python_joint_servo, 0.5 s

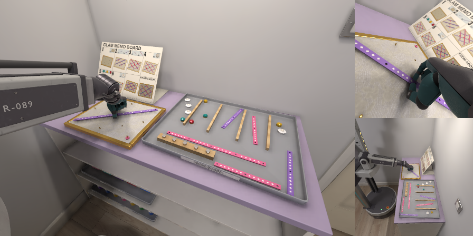R joints -15 72 18 26 -41 -40, 575 217 20, -2 3 -100, 75 66 0, 0, tips 18 35 105, 20 59 104, 6 33 76, -8 29 69, -17 31 61. Torso joints 674. Base. Camera 182 -360 458, 69 42 -58, 51 -86 -1
arm.servo_j([-0.269, 1.255, 0.018, 0.456, -0.721, -0.706])
arm.gripper.move(0.000)
arm.move_thumb(0.018, 0.035, 0.105)
arm.move_index(0.020, 0.059, 0.104)
arm.move_middle(0.006, 0.033, 0.076)
arm.move_ring(-0.008, 0.029, 0.069)
arm.move_little(-0.017, 0.031, 0.061)
torso.move(0.674)
base.move(0.000, 0.000, 0.000)

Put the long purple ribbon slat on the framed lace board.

arm.servo_j([-0.269, 1.245, 0.020, 0.461, -0.712, -0.713])
arm.move_thumb(0.018, 0.033, 0.105)
arm.move_index(0.020, 0.060, 0.104)
arm.move_middle(0.006, 0.033, 0.077)
arm.move_ring(-0.008, 0.029, 0.068)
